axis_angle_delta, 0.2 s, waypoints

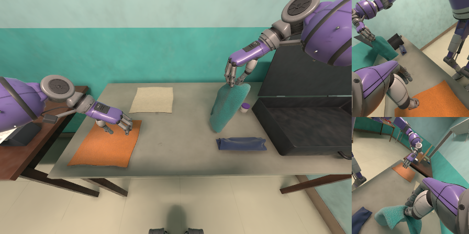R 550 -216 270, 0 2 -100, 0 100 2, 2, tips 14 33 125, 21 50 126, 8 50 126, -13 47 122. L 429 231 123, 0 -2 -100, 0 100 -2, 50, tips 15 -15 124, 21 -79 125, 4 -79 125, -13 -80 122. Base. Head 0 49. Camera 162 0 519, 66 0 -75, 0 -100 0

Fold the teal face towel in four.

right position: 0.4 0.2 -1.1; rotation: -0.99 -0.05 -0.14 0.3; gripper: 0.0; thumb: 0.4 3.1 -1.3; index: -0.2 -1.6 -0.8; middle: -0.3 -1.1 -0.6; ring: 0.0 0.0 0.0
left position: 0.0 0.0 0.0; gripper: 5.0; thumb: 0.0 0.0 0.0; index: 0.0 0.0 0.0; middle: 0.0 0.0 0.0; ring: 0.0 0.0 0.0
base: 0.0 -0.1 0.0
